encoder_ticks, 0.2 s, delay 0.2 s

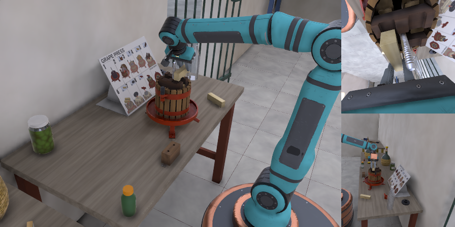R joints -14 -10 113 -33 76 92, 574 0 255, 16 -51 -84, 94 34 -2, 23. Camera -298 899 837, 61 -58 -55, -67 -74 4
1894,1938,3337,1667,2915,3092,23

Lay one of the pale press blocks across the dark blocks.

1897,1937,3341,1668,2909,3094,0
